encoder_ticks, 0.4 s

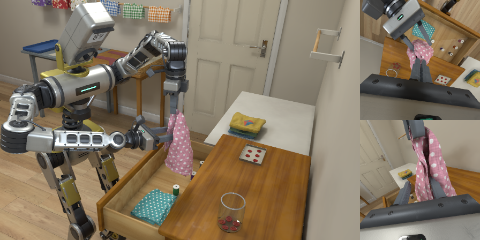R joints 94 36 -105 101 -134 -11 44, 505 61 1077, 31 95 -10, 95 -31 0, 49. L joints 131 3 -127 49 -39 96 61, 522 65 1178, 0 0 -100, -42 91 0, 3. Torso joints 402. Base. Camera 1135 -681 1644, -55 70 -46, 77 64 5
3115,2453,848,3192,518,1926,2547,49,3538,2079,608,2611,1604,3138,2737,3,402,0,0,2048

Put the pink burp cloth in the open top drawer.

3078,2452,847,3177,511,1907,2520,49,3539,2079,608,2611,1604,3138,2738,1,402,0,0,2048
